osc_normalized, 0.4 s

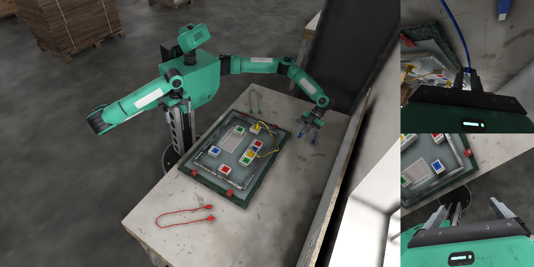R 334 -277 299, 0 0 -100, 0 -100 0, 110. L 704 305 79, -2 -61 -79, 100 -5 1, 17. Base. Camera 1093 -696 1053, -56 41 -72, 61 79 -3

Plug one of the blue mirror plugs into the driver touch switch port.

[0.000, 0.000, 0.000, 0.000, 0.000, 0.000, -1.00, -0.050, -0.134, 0.155, 0.192, -0.041, -0.419, 1.00, 0.000, 0.000, 0.000]
